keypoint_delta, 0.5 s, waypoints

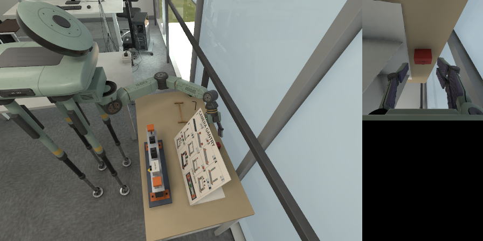R 239 852 617, 18 83 -53, 95 0 32, 66. Base. Camera 939, 3 76 65, 100 -4 0

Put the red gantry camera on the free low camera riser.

R511545471501502502500502505 B500500500
